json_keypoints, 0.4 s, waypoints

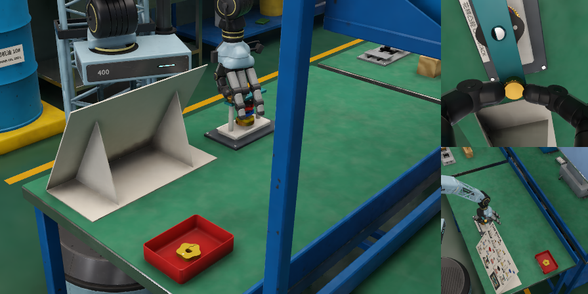R 486 252 976, 2 0 -100, 99 17 2, 18, tips 0 -23 157, 30 105 171, 0 19 159, -30 106 171. Base. Camera 1905 -309 1640, -83 31 -47, 34 94 2
{"arm": {"points": [483.8, 252.6, 1095.6, 467.3, 249.2, 975.2, 505.2, 255.7, 976.0], "thumb": [0.0, -22.5, 157.1], "index": [30.3, 105.1, 171.4], "middle": [0.0, 19.3, 159.1], "ring": [-30.3, 106.2, 170.7]}, "base": [0.0, 0.0, 0.000]}

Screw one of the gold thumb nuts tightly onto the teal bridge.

{"arm": {"points": [482.4, 253.5, 1095.4, 474.2, 257.8, 975.1, 494.4, 245.4, 975.6], "thumb": [0.0, -16.1, 153.8], "index": [30.3, 96.4, 175.7], "middle": [0.0, 6.4, 153.1], "ring": [-30.3, 99.2, 175.1]}, "base": [0.1, 0.0, 0.000]}
